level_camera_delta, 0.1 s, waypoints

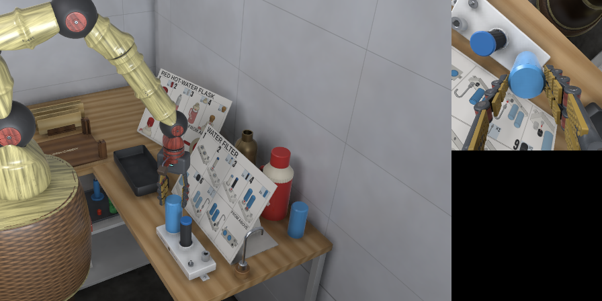R -112 996 1226, 0 100 0, -96 0 28, 56. Camera 1156, 3 55 84, 100 -5 0

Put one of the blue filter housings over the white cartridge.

R499502500500557500488
